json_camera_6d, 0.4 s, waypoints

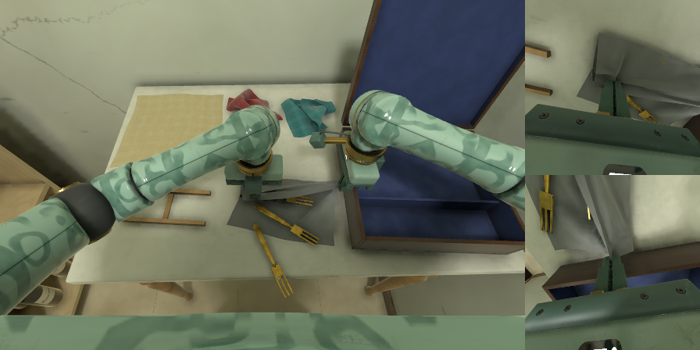R 185 22 576, 0 54 84, 1 -84 54, 3. L -17 40 586, 0 53 85, 100 1 0, 2. Base. Head 0 58. Camera 566, 0 -53 -85
{"right": {"position": [0.185, 0.022, 0.576], "rotation": [-1.000, -0.005, 0.003, 0.006, -0.842, 0.540], "gripper": 0.003}, "left": {"position": [-0.017, 0.040, 0.586], "rotation": [0.012, -0.849, 0.528, 1.000, 0.013, -0.003], "gripper": 0.002}, "base": [0.000, 0.000, 0.000], "head": [0.001, 1.012]}

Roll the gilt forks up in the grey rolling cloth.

{"right": {"position": [0.186, 0.033, 0.585], "rotation": [-1.000, -0.004, 0.005, 0.006, -0.842, 0.539], "gripper": 0.004}, "left": {"position": [-0.017, 0.041, 0.586], "rotation": [0.012, -0.849, 0.528, 1.000, 0.013, -0.002], "gripper": 0.003}, "base": [0.000, 0.000, 0.000], "head": [0.001, 1.012]}
